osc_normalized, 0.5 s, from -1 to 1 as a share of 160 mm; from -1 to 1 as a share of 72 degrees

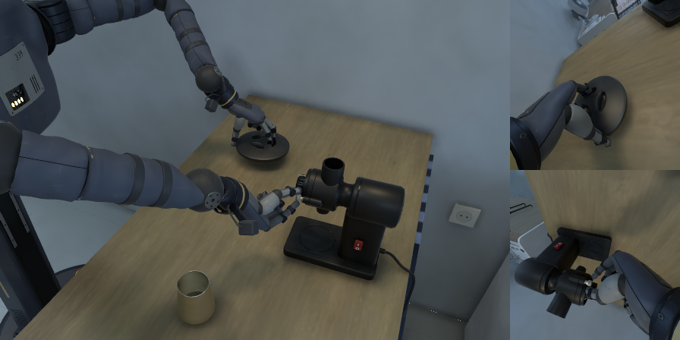R 713 -75 164, 72 70 -1, 0 -1 -100, 10, tips 15 29 125, 15 64 125, 6 44 74, -10 40 66, -21 39 60. L 570 278 48, 8 1 -100, -99 -9 -8, 88, tips 14 8 124, 23 -94 125, 5 -96 126, -10 -42 56, -22 -42 51. Base. Camera 730 -697 717, -12 78 -61, 99 16 1

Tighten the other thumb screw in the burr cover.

[0.012, -0.010, 0.009, -0.067, 0.012, -0.005, 0.79, 0.000, 0.000, 0.000, 0.000, 0.000, 0.000, 0.000, 0.000, 0.000, 0.000, 0.000, 0.000, 0.000, 0.000, 0.000, 0.000, 0.000, 0.000, 0.000, 0.000, 0.000, -0.53, 0.000, 0.000, 0.000, 0.000, 0.000, 0.000, 0.000, 0.000, 0.000, 0.000, 0.000, 0.000, 0.000, 0.000, 0.000, 0.000, 0.000, 0.000]
